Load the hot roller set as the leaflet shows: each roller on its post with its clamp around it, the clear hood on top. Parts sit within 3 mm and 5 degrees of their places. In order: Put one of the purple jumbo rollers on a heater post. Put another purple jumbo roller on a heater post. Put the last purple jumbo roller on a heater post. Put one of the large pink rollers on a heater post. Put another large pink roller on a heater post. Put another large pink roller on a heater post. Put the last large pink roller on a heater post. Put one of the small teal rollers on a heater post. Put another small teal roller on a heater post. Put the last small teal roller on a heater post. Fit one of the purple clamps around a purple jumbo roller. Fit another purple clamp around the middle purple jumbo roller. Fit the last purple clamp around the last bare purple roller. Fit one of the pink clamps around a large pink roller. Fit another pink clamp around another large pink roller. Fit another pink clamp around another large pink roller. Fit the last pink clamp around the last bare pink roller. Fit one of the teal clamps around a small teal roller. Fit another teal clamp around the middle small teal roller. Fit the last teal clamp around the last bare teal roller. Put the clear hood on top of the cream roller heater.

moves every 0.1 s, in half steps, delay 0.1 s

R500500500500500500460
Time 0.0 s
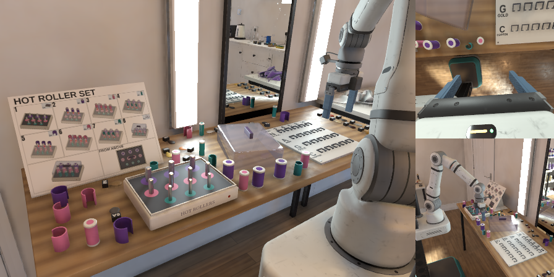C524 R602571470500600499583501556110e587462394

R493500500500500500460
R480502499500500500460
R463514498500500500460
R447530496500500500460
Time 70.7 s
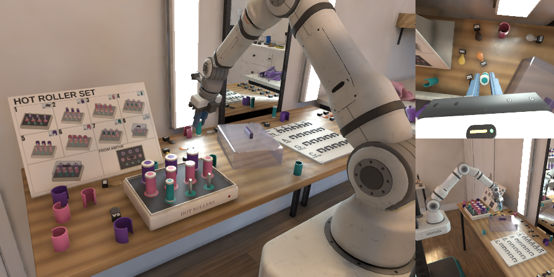C524 R493597503477594526574500567021e544488426

R496468395498528501500
R496468395498528501500
R498468394497530499500
R496470395499530498500
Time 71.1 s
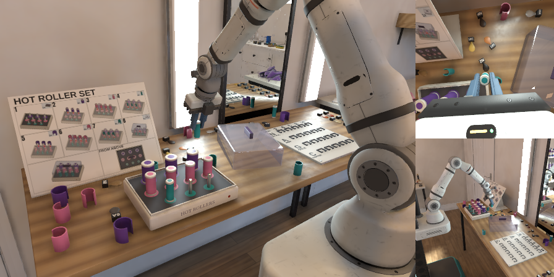C524 R492590481483594530587500550021e546476409

R497470397500528500500
R497468397498528501500
R498470394497528499500
R497474392497526499500
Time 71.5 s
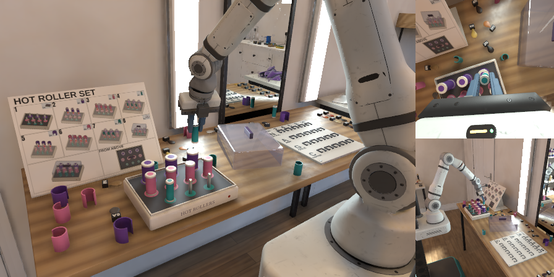C524 R492584459490594533595500531021e549468394

R497482392498524501500
R496496395498522501500
R497512400499520498500
R496534421499518498500
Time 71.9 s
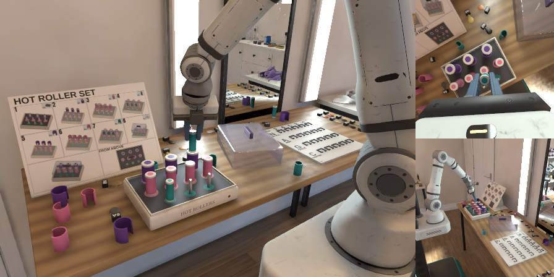C524 R491581436495594534599500514021e552463381

R498548446497514499500
R497548473498510501500
R498536489498506501500
R501520497
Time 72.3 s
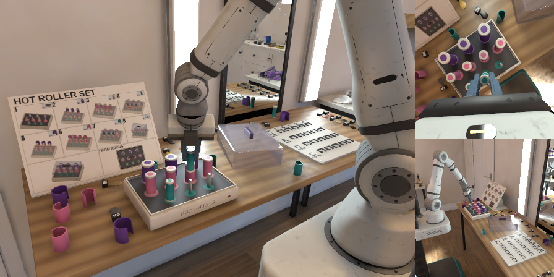C524 R490590426499594534600499505021e547464379

hold
hold
hold
R500510500
R499522503
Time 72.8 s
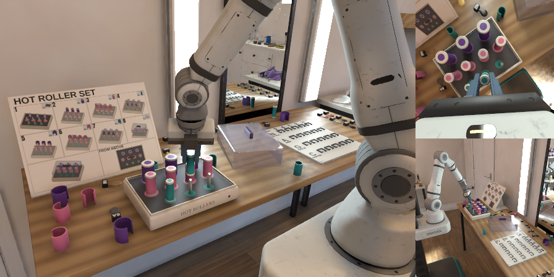C524 R491591426499594534600500505021e546465380

R499530503
R501530502
R502536499
R500542500
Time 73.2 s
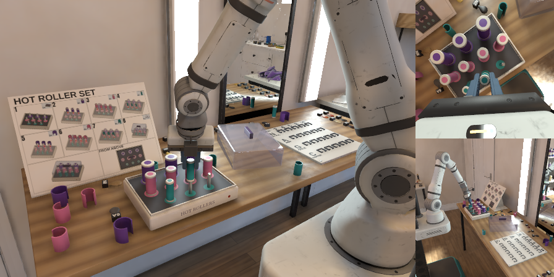C524 R491597427499594533600500505021e542467382

R500542500
R500536500
R500526500
R500518500
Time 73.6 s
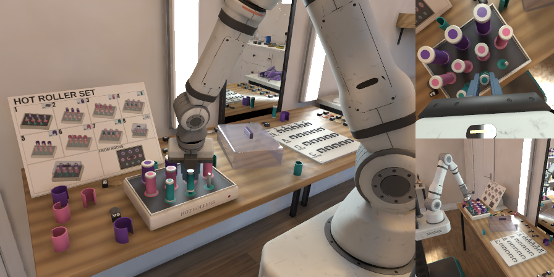C524 R491605426499594534600500504021e535471385

hold
hold
R501506502499500498500
hold
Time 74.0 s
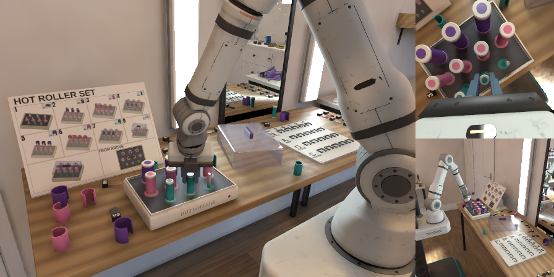C524 R491607426499594534600500505021e534472386

R501506502499500498512
hold
hold
hold
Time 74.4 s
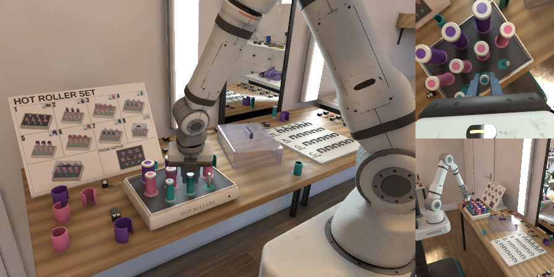C524 R491608426499594534600499505030e533472386

R500496500
R500484500
R500472500
R500452500
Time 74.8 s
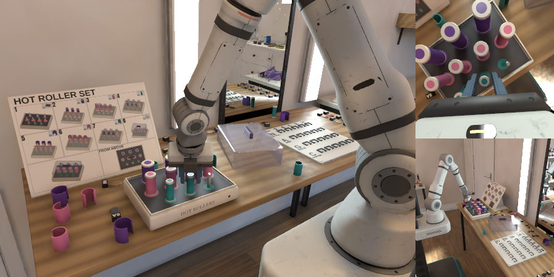C524 R491606427500594533600499505033e535471385

R499438498
R502434499
R502440499
R500454500
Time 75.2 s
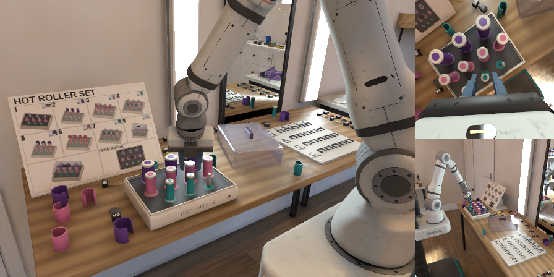C524 R491594426499594533600499505033e545465380

R500468500
R500484500
hold
hold
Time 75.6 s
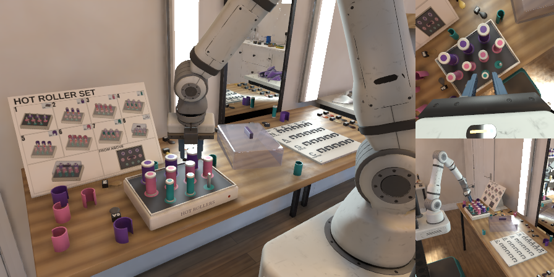C524 R491588426499594533600499505033e548464379

hold
B500500497
B500500487
B500500470
R501500502 B500500452
R502500503 B500500435
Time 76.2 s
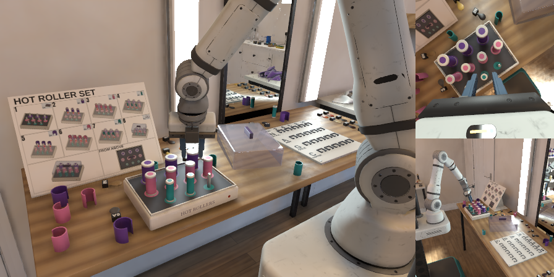C524 R492588428500594533600499502033e548464380

B500499420
B499499408
R500500500 B499498398
R501500502 B499497395
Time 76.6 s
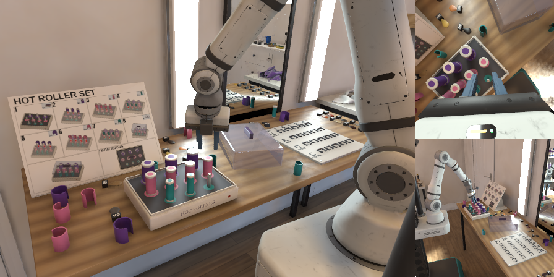C524 R504588442505594533599499488033e552464385

R502500503 B499497393
B500496399
B500494410
B500494422
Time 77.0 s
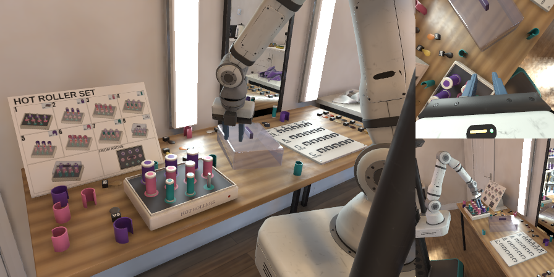C524 R524588457512594531595499468033e560464392

B499493437
R498500497 B500491457
B504491474
B514490490
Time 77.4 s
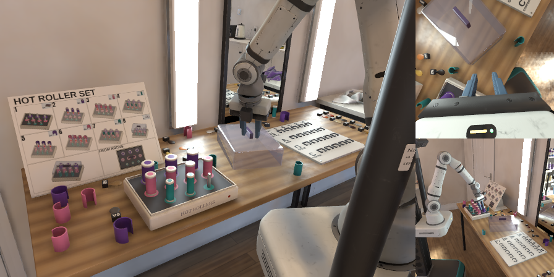C524 R537588464515594530590499457033e564464395

R497500502 B525491507
R498502504 B535493529
B542495546
R498500501 B546496559
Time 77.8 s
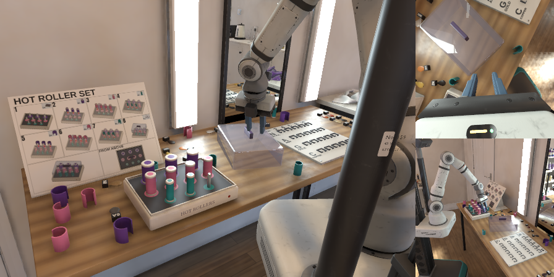C524 R540588476516594529588499453033e565464408

R499500498 B549498567
B547500569
B542501567
R499498498 B534502556
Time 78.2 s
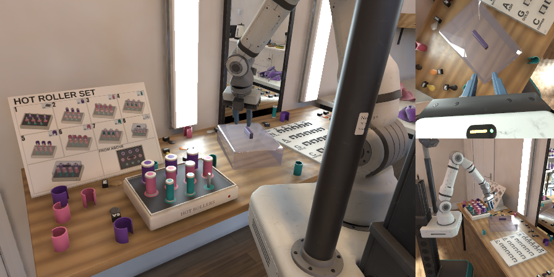C524 R530588488514594530592499460033e560464421

B524503542
R500500500 B512504529
hold
hold
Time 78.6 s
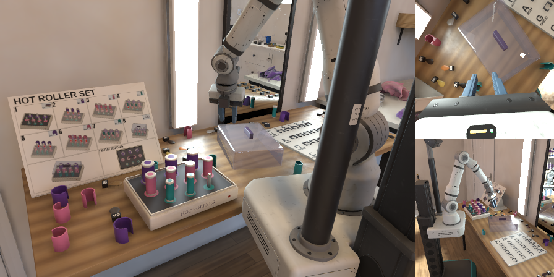C524 R519588493512594531595499469033e556464428

R503500501
R501500502
hold
hold
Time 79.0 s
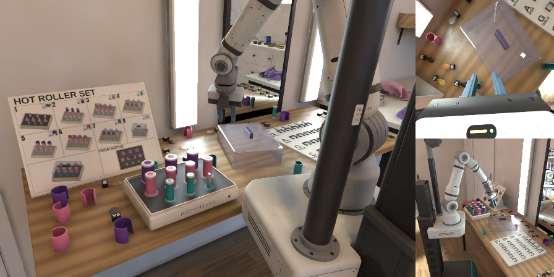C524 R519588493511594531595499470033e556464429

hold
hold
hold
hold
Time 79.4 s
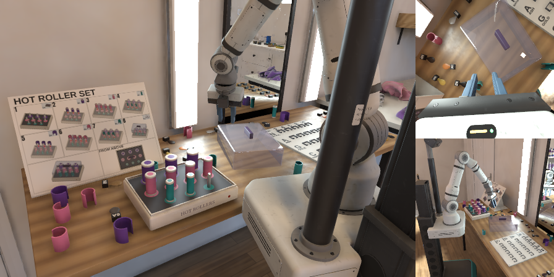C524 R518588493511594531595499470033e556464429

R508494512500500500507 B500500500
R516490528500498500500
R529494552502496499500
R543500570503496498500
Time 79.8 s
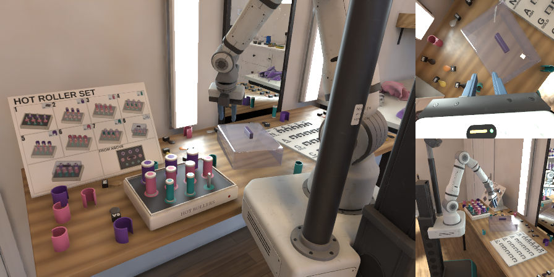C524 R520587496511594531595499470034e557464430

R551504586504494499500
R555508595504494499500
R557510599504494499500
R557510599504492499500
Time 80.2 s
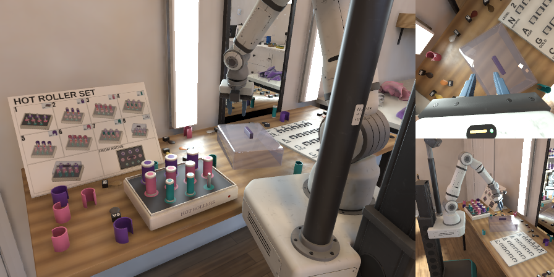C524 R530588513510594534597499474040e559466438

R557510599506492498500
R557512599506492498500
R557512599506490498500
R557512599506490498500
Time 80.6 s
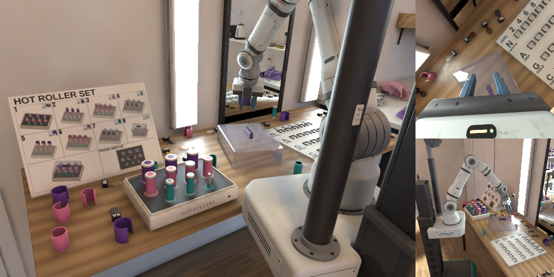C524 R542590534508592537598499479040e562471450

R557510599506492498500
R555512598506492498500
R555512598506490498500
R557512599506490501500
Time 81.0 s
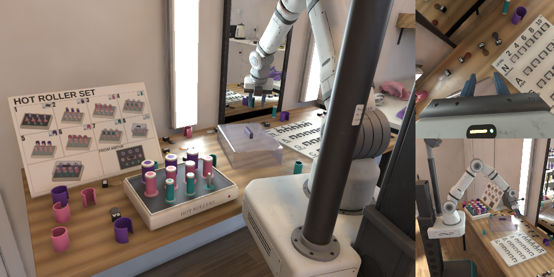C524 R556593557506591541599499487040e568480465

R557510599506490501500
R557512599506492498500
R555512598506492498500
R555512598507492500500
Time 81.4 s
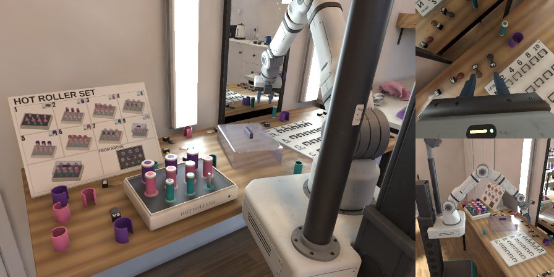C524 R568596578503589545600499494040e574491478

R556512597506492501500
R555514595504492499500
R553518596504492499500
R551520593506494501500
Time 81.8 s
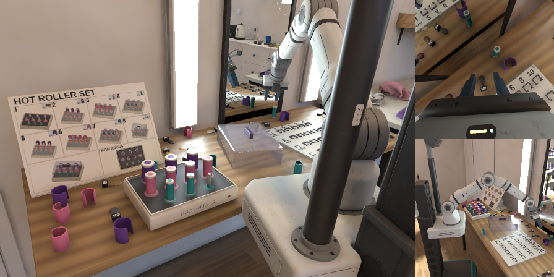C524 R579598596501588547600500499040e579503486

R547524579506494501500
R536526562
R523528542503498501500
R512526526502498499500
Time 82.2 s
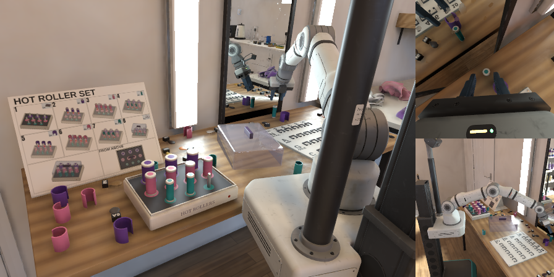C524 R589604613498587549600500503040e585522496

R505514511
hold
hold
hold
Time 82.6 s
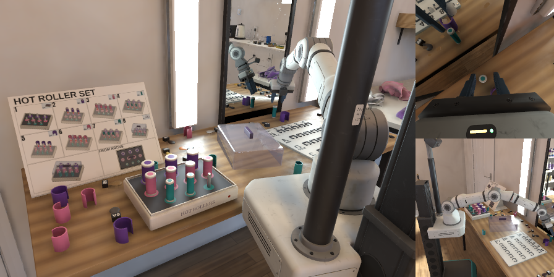C524 R590607616498587549600500504040e586529499

hold
R494502502
R489506502
R489520502
R496534501503500501500
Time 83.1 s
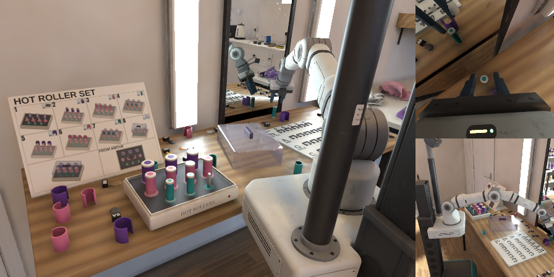C524 R589608617498587550600500504040e585530499

R500542500
R500542500500500500500
R500532500
R500520500500500500473
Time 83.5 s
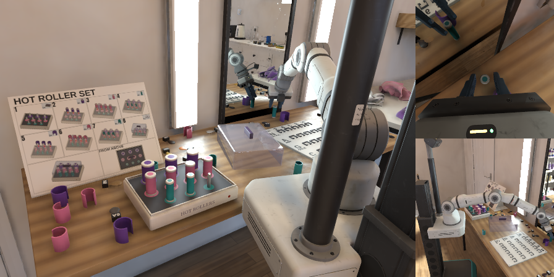C524 R589616617498586550600500504040e585534500

hold
hold
hold
R499500498
